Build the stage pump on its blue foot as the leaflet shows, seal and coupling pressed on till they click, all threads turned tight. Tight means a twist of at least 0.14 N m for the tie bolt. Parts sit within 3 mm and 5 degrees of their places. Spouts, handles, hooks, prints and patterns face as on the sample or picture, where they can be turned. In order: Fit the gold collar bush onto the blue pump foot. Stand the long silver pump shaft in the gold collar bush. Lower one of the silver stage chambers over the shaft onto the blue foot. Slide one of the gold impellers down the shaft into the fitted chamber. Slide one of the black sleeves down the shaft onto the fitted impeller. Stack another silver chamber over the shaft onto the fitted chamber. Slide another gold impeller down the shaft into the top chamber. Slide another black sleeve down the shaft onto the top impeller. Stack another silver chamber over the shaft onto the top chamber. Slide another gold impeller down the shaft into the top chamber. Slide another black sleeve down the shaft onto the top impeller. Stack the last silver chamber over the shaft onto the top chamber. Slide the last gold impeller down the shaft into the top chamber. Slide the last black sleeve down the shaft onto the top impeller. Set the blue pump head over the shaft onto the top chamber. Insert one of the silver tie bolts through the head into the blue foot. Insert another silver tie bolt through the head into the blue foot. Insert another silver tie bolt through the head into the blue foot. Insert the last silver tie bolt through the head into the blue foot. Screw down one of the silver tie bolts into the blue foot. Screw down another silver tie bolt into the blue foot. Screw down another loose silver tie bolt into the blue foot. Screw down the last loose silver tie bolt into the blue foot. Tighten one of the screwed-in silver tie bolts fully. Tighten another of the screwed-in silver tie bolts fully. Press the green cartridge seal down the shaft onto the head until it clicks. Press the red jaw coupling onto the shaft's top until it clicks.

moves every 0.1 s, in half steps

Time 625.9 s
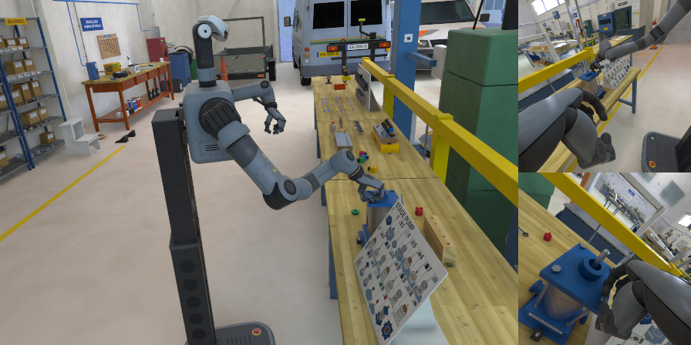C522 R599679587506600498599494488004t517531608i525559609m506544575r487540567e508632526 L506635697472590468425500566010t518472608i526435609m506456574r487460567e417594712

R500500500500514500500t503516491i499485489m500500497r500500497
R498500499500546500500t503519490i499483488e505502542
R497500501500580500500t502514493i499487492m500500497r500500497
R496500500500596500500t503515493i499486492m500500497r500500497e529484590
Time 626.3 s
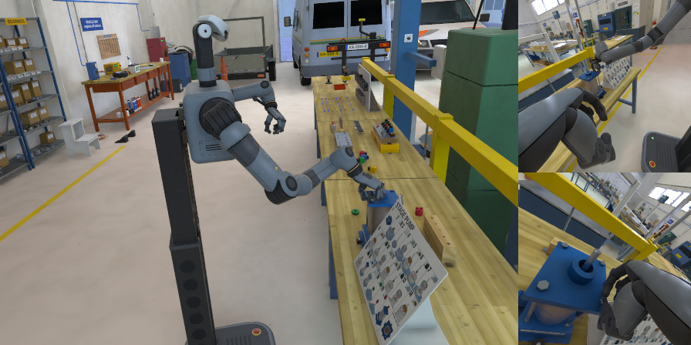C522 R599679587505600496586494449001t515533607i525556608m506544571r487540563e510633535 L506635697472590468425500566010t518472608i526435609m506456574r487460567e417594712

R495500501500598500500t504512494i499489494r500500498
R495500501498598499500t502504498i500496498m500500501r500500501
R495500501500592500500t501499500i500501500
R495500504500558500500t500498500i500502500
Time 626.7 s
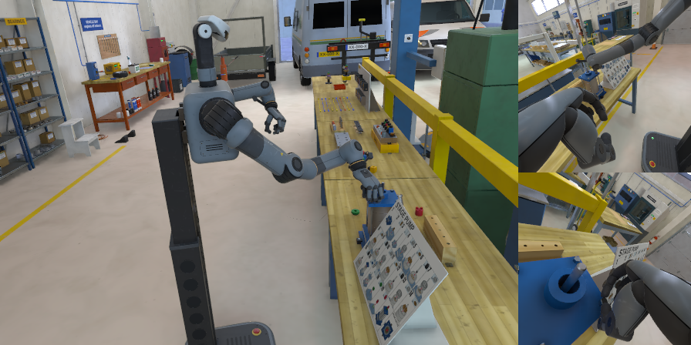C522 R598678587502600493534493406001t515533607i525557608m506544571r487540563e516624557 L506635697472590468425500566010t518472608i526435609m506456574r487460567e417594712

R495498504499516502500t500497500i500503500
R500498500500462500500t500496500i500503500e492526449
R502500497500416500500i500503500
R500502493500396500500i501504500m500500501r500500501
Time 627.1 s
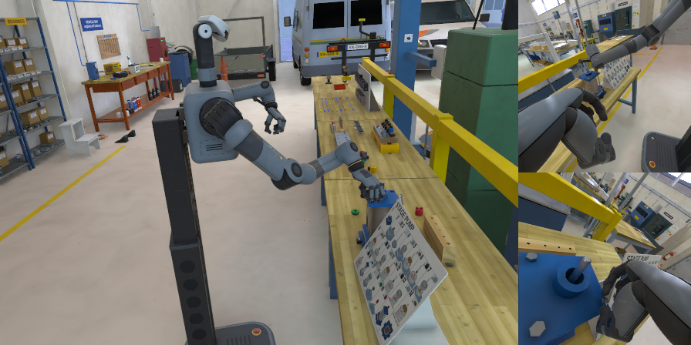C522 R598678587504600494565493424007t515529607i525561608m506544572r487540564e515627550 L506635698472590468425500566010t518472608i526435609m506456574r487460567e417594712

R500500496500394500500t502502501i500498501m500500503r500500503
R504500498500394500500t502504501i500496501e481510378
R505502499500400500500
R504502500502440501500t501504500i500495500
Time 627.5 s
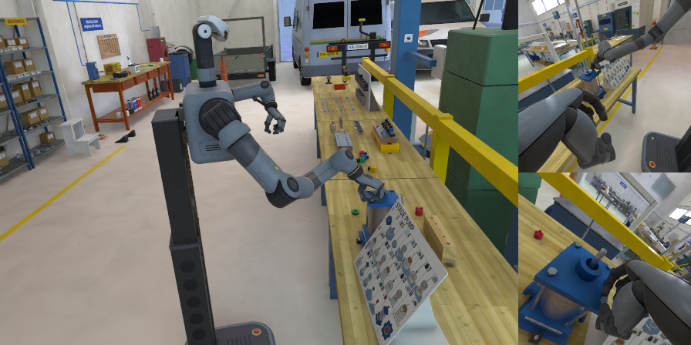C522 R599679587506600498599493485002t517532608i525558609m506544575r487540567e511631526 L506635697472590468425500566010t518472608i526435609m506456574r487460567e417594712

Rt501503500
R500500500501502498500t501503498i500496497
R499500502501512498500t502512493i499488492m500500497r500500497
R499500502500544500500t503520488i499482486
